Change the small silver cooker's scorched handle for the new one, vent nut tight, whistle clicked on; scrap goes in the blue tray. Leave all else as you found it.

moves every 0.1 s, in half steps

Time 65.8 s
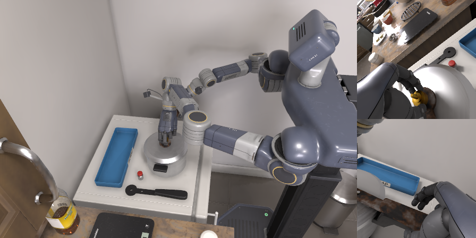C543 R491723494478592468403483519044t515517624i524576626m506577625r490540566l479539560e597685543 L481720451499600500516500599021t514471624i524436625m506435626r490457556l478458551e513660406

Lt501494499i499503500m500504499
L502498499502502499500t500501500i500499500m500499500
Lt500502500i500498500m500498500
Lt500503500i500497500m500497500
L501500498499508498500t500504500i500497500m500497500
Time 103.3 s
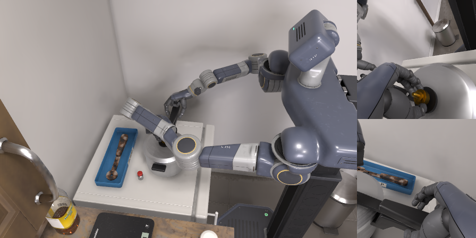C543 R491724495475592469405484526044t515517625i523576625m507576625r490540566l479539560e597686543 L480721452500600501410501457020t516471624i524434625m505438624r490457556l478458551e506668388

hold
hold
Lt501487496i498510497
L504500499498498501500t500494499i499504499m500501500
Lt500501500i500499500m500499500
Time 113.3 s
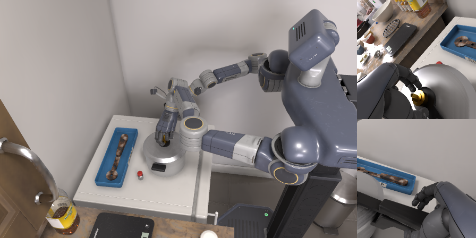C543 R491724494475592469405484526044t515517625i523576625m507576625r490540566l479539560e597685543 L481720452500600500535500594038t516479624i523427625m506427626r490460566l479461560e511662403

L501498498500444500500i500505500m500506499
L499496498501480502500t500496500i500505500m500506500e510492520
L501498496t500496500i500505500m500502500
Lt500496500i500505500m500499500
Lt500496500i500502500
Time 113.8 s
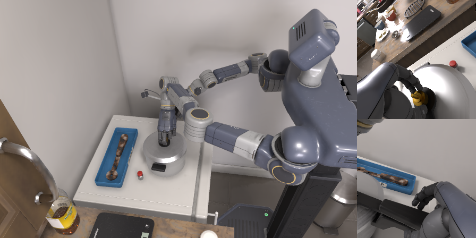C543 R491723494475592469405484526044t515517625i523576625m507576625r490540566l479539560e597685543 L480720451500600500510500599026t515473624i524434626m506432625r490460566l479461560e514659409

Lt500496500i500499500
Lt500498499i500503499m500503499
L503500497500506500500t501494498i499507498m500505498r500500497l500500498
L503500495500540500500m500505498l501500497
L503498497502576499500t501492498i499507498m499505499r500500497e471474446
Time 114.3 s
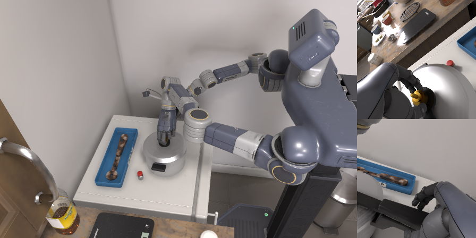C543 R491724495475592469405484526044t515517625i523576625m507576625r490540566l479539560e597685543 L480720452500600500524500597022t516471624i524434625m507433624r490460564l479461558e512659406

L503498497500594500500t500491498i499507498r500500497l501500497
L503498497500598500500t499490497i499507498m500505499r500500497
L503498497500598500500t499488497i499507499r500500497l500500498e476468428
L503498495500598500500t499490498r500500497l500500498
L503498495500598500500l500500498e485472415
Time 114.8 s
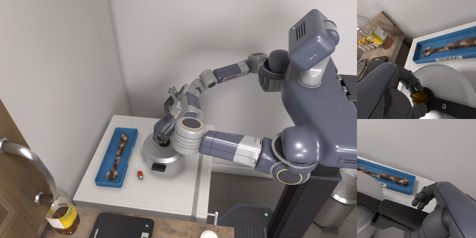C543 R491723495475592469405484526044t515517625i523576625m507576625r490540566l479539560e597685543 L481720452500600500592500539021t516471624i524436625m506434625r490460560l479461554e505650386

L501500496500598500500t500487496r500499498l500499498
L501500496500598500500t500485495i499507497m500505498e494488404
L501500496502596499500r499499499l500499499
L501500496502590499500i499508498m500506498r499499499l500499499e503504420
L499498496500584500500i499508498e508492435
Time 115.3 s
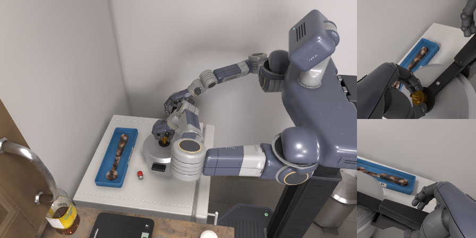C543 R491723494475592469405484526044t515517625i523576625m507576625r490540566l479539560e597685543 L481721451500600500587500450021t516471624i524436625m506434625r490459557l479459552e504647362

L499500496500576500500e507496454
L499500496502568499500r500499499l500499499
L497498497502564499500
L498498499502564499500
L498498499502564499500
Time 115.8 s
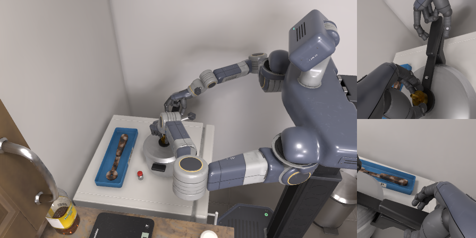C543 R491723494475592469405483526044t515517625i523576625m507576625r490540566l479539560e597685543 L481720451499600500536500407021t516471624i524436625m506434625r490458556l478458551e505653351

L498498499500564500500e498592501
L498498499500570500500e500606521
L498498499499582498500
L498500499499592498500
L498500501499596498500t498485496r500499500
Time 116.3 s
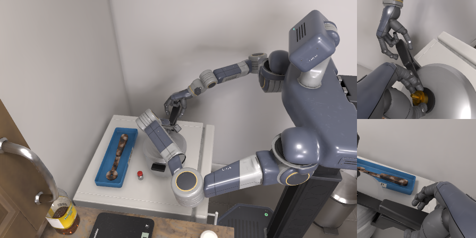C543 R491723494475592469405483526044t515517625i523576625m507576625r490540566l479539560e597685543 L480721451499600500464500407021t516471624i524436625m507434625r490458556l478458551e504672360

L500500500499596498500
L502500501499594498500e504474624
L502500501499586498500
L502498501499554498500
L504498501
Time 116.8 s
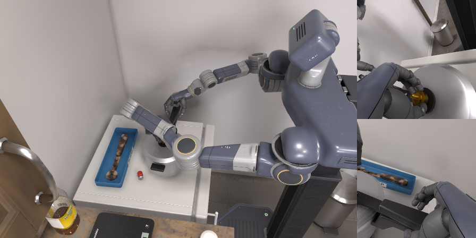C543 R491724494475592469405484526044t515517625i523576625m507576625r490540566l479539560e597685543 L480721451500600501409500458021t516471624i524436625m507434625r490457556l478458551e505668388

hold
hold
hold
Lt498488496i499506498m500505498
L506498500500498500500t499495499i500502500m500502500
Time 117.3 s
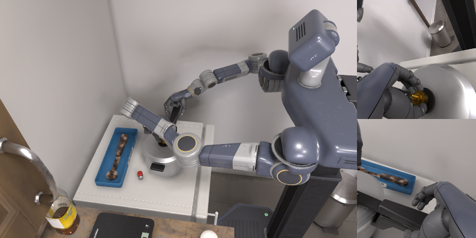C543 R491724494475592469405484526044t515517625i523576625m507576625r490540566l479539560e597685543 L480721451500600500409500459021t516471624i524436625m507434625r490457556l478458551e506668388

Lt500501500i500499500m500499500
Lt500502500i500498500m500498500
Lt500502500i500497500m500497500
L504500499499492498500t500503500i500496500m500495500
L503500497499460498500t499505500i500494500r500501504l500501501e489508449
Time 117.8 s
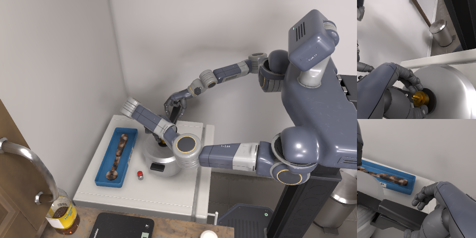C543 R491724495475592469405484526044t515517625i523576625m507576625r490540566l479539560e597685543 L480721452500600500410500457029t516475624i524432625m507430625r490457556l478458551e505668387

L503500495500426500500t499505500l501502505
L502498493500408500500m500499500r500503504l500501504e492514381
L505498494502402499500t500501500r500501505l501502504
L505498496502404499500i499499500r500501505l501502503
L504498499502408499500r500499503l501501503e509482424
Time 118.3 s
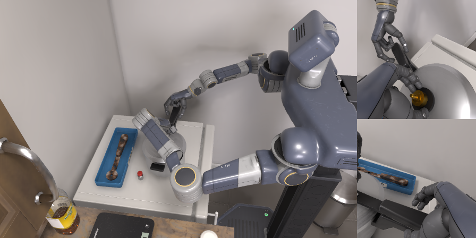C543 R491723494475592469405484526044t515517625i523576625m507576625r490540566l479539560e597685543 L480721451500600500471500404037t515480624i524428625m507428625r490460564l479461557e504671358

L502498499502416499500r500500502
L502498499502426499500l500500501
L502498499502430499500l500500501e500446487
L503498497500430500500e499448498
L503498497500432500500
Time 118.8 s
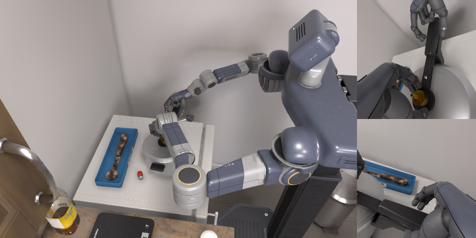C543 R491724494475592469405484526044t515517625i523576625m507576625r490540566l479539560e597685543 L480721451499600500542500409037t515479624i523427625m507428625r490460566l479461559e505658350

L502498499500430500500
L502498499502424499500
L502500501502420499500
L500500500500414500500e491496567
L500498500500406500500
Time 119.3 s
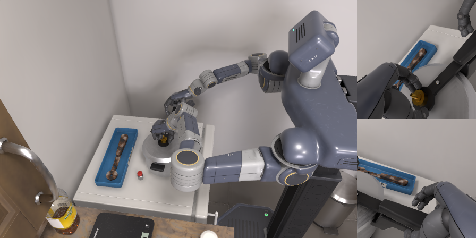C543 R491723494475592469405484526044t515517625i523576625m507576625r490540566l479539560e597685543 L480721451500600500592500460037t515479624i523427625m507428625r490460566l479461559e503654362

L502498499500402500500e499502594
L502500499499400498500
L502500499499400498500e512514597
L504502499499400498500
L501498498500400500500
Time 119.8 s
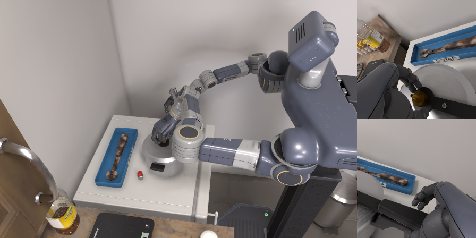C543 R491724495475592469405484526044t515517625i523576625m507576625r490540566l479539560e597686544 L480721452500600501586500551037t515479624i523427625m507428625r490460566l479461559e505657388

L501498498500400500500e528522586
L501500498500402500500
L501502498500404500500e538514578
L501502498500426500500t500495500i500505500m500505500e534496565
L501496498500464500500
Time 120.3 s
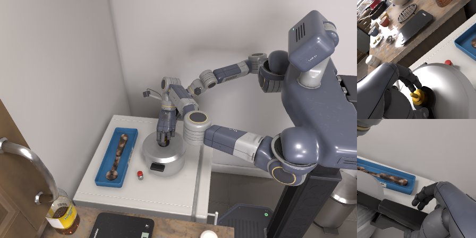C543 R491724495475592469405484526044t515517625i523576625m507576625r490540566l479539560e597686543 L480721452500600500520500598037t515479624i523427625m507428625r490460566l479461559e514661408

Lt499495500i500505500m500505500
Lt499496500i501500500m500499500
Lt500496500i500499500m500499500
Lt500496500i500499500
Lt500501500i500501500m500501500
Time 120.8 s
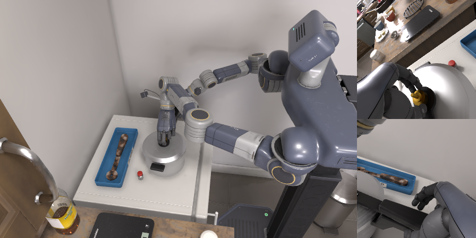C543 R491724494475592469405484526044t515517625i523576625m507576625r490540566l479539560e597685543 L480721452500600500511500599026t515472624i524430625m507430625r490460566l479461559e514660409

Lt501495498i500504499m499504499
L501498496500520500500t501488497i499507499m499507498r500500497l501499498
L501498498500556500500t501484495i499509498m500508497
L501498498501582502500i499507498r500500497l501500497e470470442
L503498495500594500500t500487496m500508497r500500497l500500498
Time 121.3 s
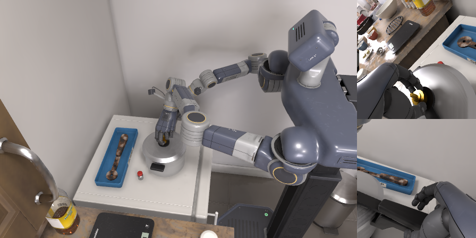C543 R491724495475592469405484526044t515517625i523576625m507576625r490540566l479539560e597685543 L480721452500600500539500592021t516469624i524434625m506432625r490460563l479461557e510657402

L503498495500598500500t499490497i499504499m500506498r500500497l500500498e472470427
L503498495500598500500t499488496i499504499m500507498r500500497l500500498
L501498496500598500500t499486496i499505499r500500497l500499498e481472416
L500498494500598500500t499485496l500499498
L500498494500598500500r500499498l500499498e491482407
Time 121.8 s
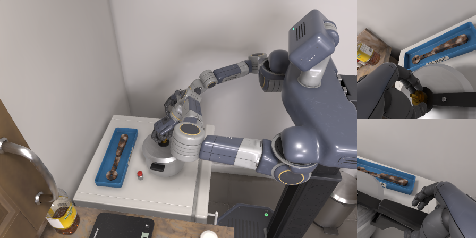C543 R491724495475592469405484526044t515517625i523576625m507576625r490540566l479539560e597685543 L480721452500600500599500514021t516470624i523435625m506433625r490460558l479460553e504650379

L499500496502598499500l500499498
L499500496502596499500e502496408
L499498496501588502500r499499499l500499499
L497500497500582500500e507494441
L497500497502574499500
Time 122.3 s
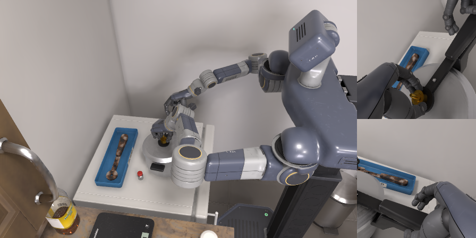C543 R491723494475592469405483526044t515517625i523576625m507576625r490540566l479539560e597685543 L481721451500600499573499432021t516469624i523435625m506433625r490459557l478458551e505647358

L495498497502566501500t498485495m500508497r500498499
L496498499502564499500
L496500499502564499500
L496498499502564499500e498578494
L496498501500566500500e500598513
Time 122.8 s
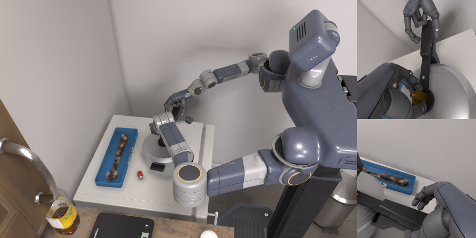C543 R491723494475592469405483526044t515517625i523576625m507576625r490540566l479539560e597685543 L480721451500600500519500402021t516470624i523435625m507433625r490457556l478458551e505660351

L496498501500574500500e500594535
L498500501499586498500
L498500501499594498500
L499500502501598498500
L501500502501594498500t497485495m499507498e498480618
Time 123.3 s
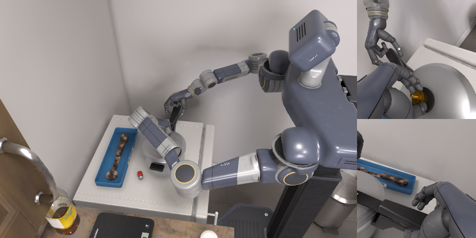C543 R491723494475592469405483526044t515517625i523576625m507576625r490540566l479539560e597685543 L480721451499600500441499419021t516469624i523435625m507433625r490457556l478458551e504673369

L501500502500588500500
L503500503500574500500
L505498503499542498500
L505498503
hold
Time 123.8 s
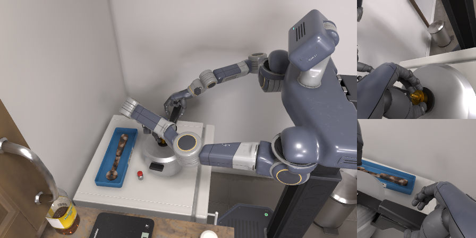C543 R491724495475592469405484526044t515517625i523576625m507576625r490540566l479539560e597685543 L479721451499600500409499460021t516469624i523434625m506433625r490457556l478458551e506668390

Lt496485495
L503498497500500500500
hold
hold
hold
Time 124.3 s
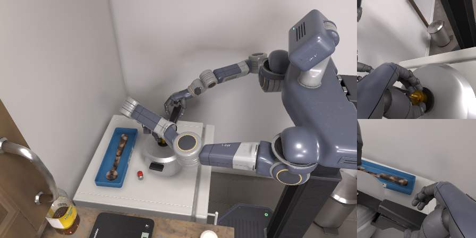C543 R491723495475592469405484526044t515517625i523576625m507576625r490540566l479539560e597685543 L479721451499600500408499460021t514469624i523434625m506432625r490457556l478458551e506668389

L505498503499498498500t498489497i500504499m500507498
L507500504501496498500t499496499i500501499m500502499
Lt500501500i500499500m500499500
Lt500501500i500497500m500497500
Lt500502499i500496500m500496500
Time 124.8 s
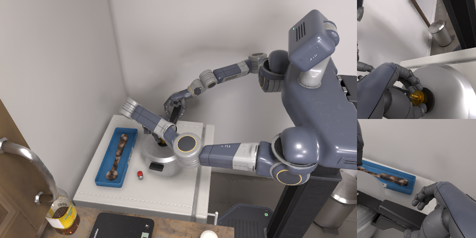C543 R491724494475592469405484526044t515517625i523576625m507576625r490540566l479539560e597685543 L479721451500600501409500459025t515472624i524433625m506431625r490457556l478458551e506668389

L506498500500492500500t499503499i500495500m500495500
L506500498500462500500t499506500m500498500r500502503l500502504
L503500495500430500500t500506500l500501503
L502498493500412500500t500505501r500502506l501502505e493524387
L503498495502404499500t501502500i500499500r500500504l501500503
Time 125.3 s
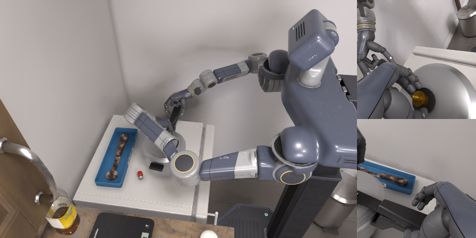C543 R491723494475592469405484526044t515517625i523576625m507576625r490540566l479539560e597685543 L479721452499600499437499423037t514480624i524428625m506427625r490459560l478460555e504673371

L503498497502404499500r500500503l500500503e507508404
L502498499502408499500t500499500r500500502l500500502
L504498499502414499500r500500502
L504498499502420499500r500500502l501500501e503468461
L504498499502424499500r500500502l501500501
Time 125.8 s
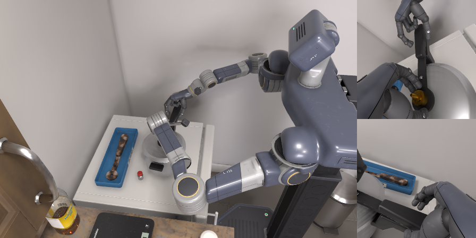C543 R491724495475592469405484526044t515517625i523576625m507576625r490540566l479539560e597685543 L480721451499600500516500401037t515479624i524427625m506427625r490459564l478460558e505670351

L504498499502426499500e498472494
L502498499502426499500r500501501l500501501
L502500499499424498500
L502498499500418500500
L501498502500412500500e489492562
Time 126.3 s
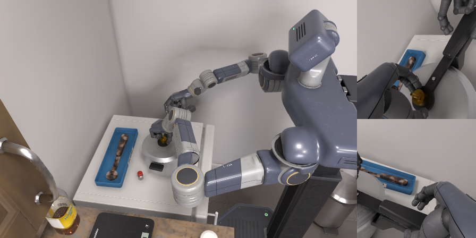C543 R491724494475592469405484526044t515517625i523576625m507576625r490540566l479539560e597685543 L480721451500600500578500437037t515479624i524427625m506427625r490460566l479461560e504664356

L501498502500406500500
L500498500500400500500e495498595
L502500499500400500500
L501500498500400500500e509510600
L501500498500400500500
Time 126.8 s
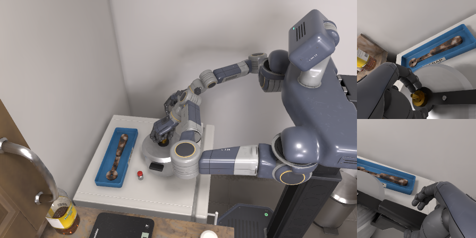C543 R491724495475592469405484526044t515517625i523576625m507576625r490540566l479539560e597685543 L479721452500600501597500525037t515479624i524427625m506427625r490460566l478461560e503665380

L502500499499400498500e524514593
L504500499499400498500
L503500497500402500500e532506586
L503502497499406498500e534480580
L501500498499412498500t500497500i500502500m501503500e539454580
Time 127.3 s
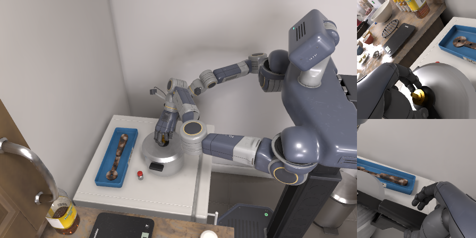C543 R491724495475592469405484526044t515517625i523576625m507576625r490540566l479539560e597685543 L480721452500600500536500593037t515479624i524427625m506427625r490460566l478461560e511665404

L499496498501442502500t500495500i500503500m501505500
L499494498501478502500i500503500m500505500
L502498493500496500500t500496500i500503500m500501500
Lt500496500i500503500
Li500503500m500499500
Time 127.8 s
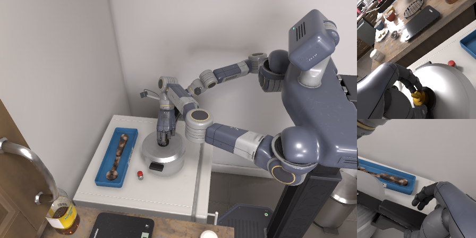C543 R491723494475592469405484526044t515517625i523576625m507576625r490540566l479539560e597685543 L479721452500600500511500599027t515473624i524432625m506431625r490460566l479461560e515662410

Lt500496500i500503500
Lt500499500i500499500m500501500
L501500498500504500500t501493498i499503499m500505498r500500499l500499499
L501500498500534500500t501488497i499506499m500507498r500500497l501500497e485486477
L503500497502570499500t501490497l501499497
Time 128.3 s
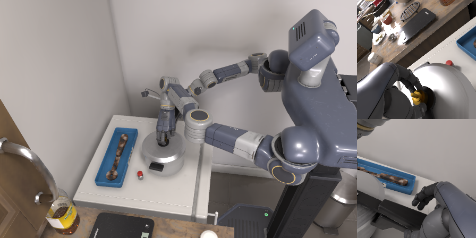C543 R491724495475592469405484526044t515517625i523576625m507576625r490540566l479539560e597685543 L479721452500600500522500598023t515470624i523432625m506432625r490460564l479461558e513660408

L503498495502590499500t501490497i499507498r500500497e465470431
L501498498500596500500t501491497i499506498r500500497l501499498
L501498498500598500500t501489497r500500497l500500498e474470428
L501498498500598500500t500490497i500504499m500503499r500500497l500500498
L501498498501598502500r500500497l500500498e482476411
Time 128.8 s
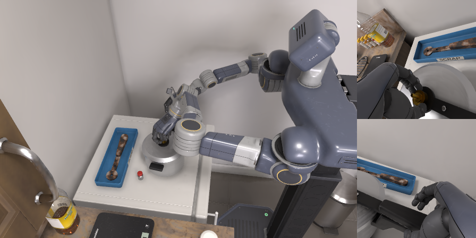C543 R491723494475592469405483526044t515517625i523576625m507576625r490540566l479539560e597685543 L480721452500600500591500542023t515471624i523433625m506433625r490460560l479460554e505652387

L501498498501598502500l500499498
L501500498500598500500t501489497m500504499r500499498l500499498e493486406
L501500498501598498500t501487497i499505499l500499498
L501498498502592499500t501485496i499506499m500506498e502502418
L502500499502584499500r499499499l500499499e506494438
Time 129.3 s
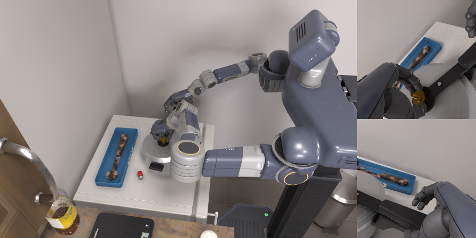C543 R491723494475592469405484526044t515517625i523576625m507576625r490540566l479539560e597685543 L480721452500600500588500453022t515470624i524433625m506433625r490459557l478459551e504649362

L500500500500578500500i499508498m500507498e507496452
L500498500500572500500t500490498i499506499m500505499r500499499
L500498500502566499500t500488497r500498499
L500500500502564499500t500489497i499505499
L502500499501566502500m500504499
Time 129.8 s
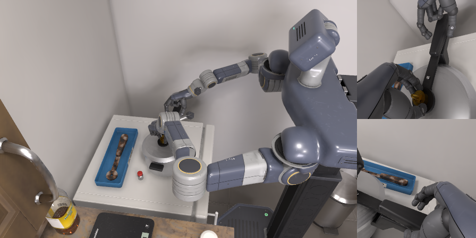C543 R491724494475592469405484526044t515517625i523576625m507576625r490540566l479539560e597685543 L479721452500600500545500411022t515471624i524434625m506434625r490457556l478458551e505655352

L502500499501568502500t500486496m500504498e499586504
L500500500500570500500t500485495i499506498m500505498e502600520
L500500500500580500500t500483495i499507498m500506498
L502500499498590501500
L502500499498596501500
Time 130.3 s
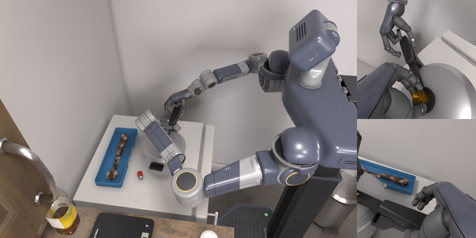C543 R491723494475592469405483526044t515517625i523576625m507576625r490540566l479539560e597685543 L479721451500600500468500405022t516470624i524434625m506434625r490457556l478458551e504673360

L502500501498598501500
L502500501498594501500
L502500501498586501500e515464627
L504500501500564500500
L504498499500530500500
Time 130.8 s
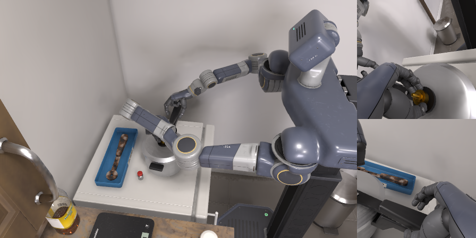C543 R491724494475592469405484526044t515517625i523576625m507576625r490540566l479539560e597685543 L479721452500600501410501456021t516470624i524433625m506434625r490457556l478458551e506668389

L506498498498508501500
Lt498485495
hold
Lt499492498i499504499m500503499
L504500499498498501500t501500500i500500501m500501500
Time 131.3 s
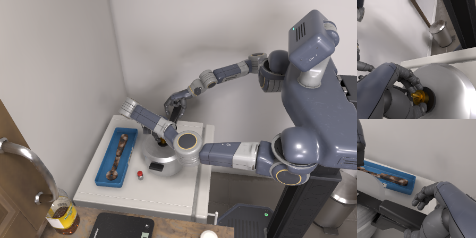C543 R491723494475592469405484526044t515517625i523576625m507576625r490540566l479539560e597685543 L479721452500600501409501459022t516470624i524433625m506434625r490457556l478458551e506668390

Lt500501500i500498500m500498500
Lt500502500i500498500m500497500
Lt499503500i500497499m500496500
L505498496t499506500i500495500m500495500r500501502l500501501
L505498496498482501500i500497500r500504503l501503503
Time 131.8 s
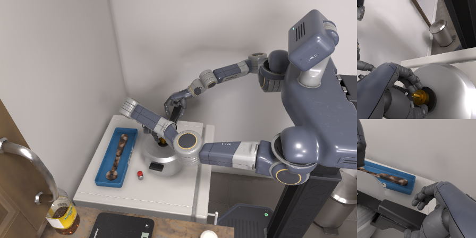C543 R491724495475592469405484526044t515517625i523576625m507576625r490540566l479539560e597685543 L479721452500600501409500458029t517474624i524430625m506430625r490457556l478458551e506668390

L503498495498450501500t499504500r500501505l500501504
L502498493500426500500r500501503l500501503e485518394
L502498493502410499500r500499505l500499504
L505500496502404499500l501501504e502512389
L504498499502406501500r500499503l501501504
